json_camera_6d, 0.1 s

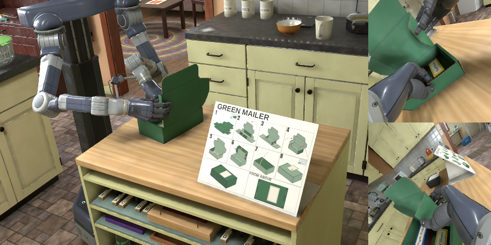R -85 -73 1716, 70 -15 70, 71 29 -64, 50, tips 16 14 125, 21 80 125, 4 79 125, -13 80 121, -27 82 109. L -117 -43 1901, 17 91 37, -63 -19 75, 0, tips 15 -41 124, 21 -52 125, 1 -51 125, -13 -50 121, -28 -51 110. Base. Camera 885, -9 -88 -46
{"right": {"position": [-0.085, -0.073, 1.716], "rotation": [0.105, -0.947, -0.304, 0.710, 0.286, -0.644], "gripper": 0.050, "thumb": [0.016, 0.014, 0.125], "index": [0.021, 0.080, 0.125], "middle": [0.004, 0.079, 0.125], "ring": [-0.013, 0.080, 0.121], "little": [-0.027, 0.082, 0.109]}, "left": {"position": [-0.117, -0.043, 1.901], "rotation": [-0.756, 0.363, -0.545, -0.632, -0.189, 0.751], "gripper": 0.000, "thumb": [0.015, -0.041, 0.124], "index": [0.021, -0.052, 0.125], "middle": [0.001, -0.051, 0.125], "ring": [-0.013, -0.050, 0.121], "little": [-0.028, -0.051, 0.110]}, "base": [0.000, 0.000, 0.000]}

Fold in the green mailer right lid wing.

{"right": {"position": [-0.075, -0.076, 1.717], "rotation": [0.128, -0.936, -0.328, 0.712, 0.317, -0.626], "gripper": 0.044, "thumb": [0.015, 0.014, 0.125], "index": [0.021, 0.075, 0.125], "middle": [0.004, 0.074, 0.125], "ring": [-0.013, 0.075, 0.121], "little": [-0.027, 0.079, 0.109]}, "left": {"position": [-0.116, -0.030, 1.909], "rotation": [-0.748, 0.368, -0.552, -0.643, -0.200, 0.739], "gripper": 0.000, "thumb": [0.022, -0.083, 0.097], "index": [0.019, -0.031, 0.114], "middle": [0.005, -0.039, 0.118], "ring": [-0.012, -0.045, 0.119], "little": [-0.027, -0.049, 0.109]}, "base": [0.000, 0.000, 0.000]}
